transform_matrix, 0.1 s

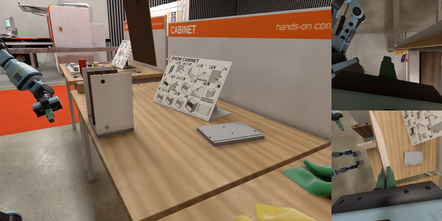R 575 -45 1248, 13 17 -98, 99 0 13, 3. L 285 279 795, 7 -94 -34, 97 -2 26, 0. Base. Camera 314 -708 1139, 45 83 -33, 88 -47 1
right matrix: -0.028 0.991 0.132 0.575 0.985 0.005 0.175 -0.045 0.173 0.134 -0.976 1.248; gripper: 0.003
left matrix: 0.250 0.965 0.072 0.285 0.344 -0.019 -0.939 0.279 -0.905 0.260 -0.337 0.795; gripper: 0.000
base: 0.000 0.000 0.000

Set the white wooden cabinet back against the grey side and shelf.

right matrix: -0.008 0.999 0.046 0.528 0.984 -0.001 0.178 -0.037 0.178 0.047 -0.983 1.239; gripper: 0.000
left matrix: 0.251 0.965 0.072 0.285 0.344 -0.019 -0.939 0.278 -0.905 0.260 -0.337 0.795
